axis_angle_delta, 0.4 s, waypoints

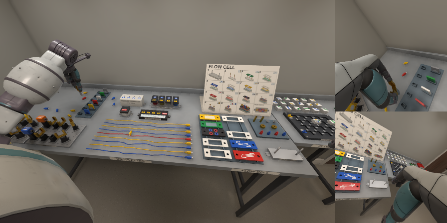R 630 -230 222, 0 0 -100, 100 0 0, 119, tips 21 -14 152, 30 130 154, 6 130 155. L 451 911 157, 0 0 -100, 1 -100 0, 20, tips 21 -31 153, 22 -86 154, 9 -56 79. Base. Head 36 40. Camera 200 50 560, 62 45 -64, 59 -81 0

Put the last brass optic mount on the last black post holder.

right position: -0.1 0.0 0.1; rotation: -0.78 -0.63 -0.06 0.1; thumb: 0.0 0.0 0.0
left position: -11.1 -6.3 0.1; rotation: 0.01 0.00 -1.00 25.0; gripper: 0.4; thumb: 0.1 -0.9 -0.2; index: 0.1 0.9 -0.2; middle: 0.0 0.0 0.0
base: 0.0 0.0 0.0
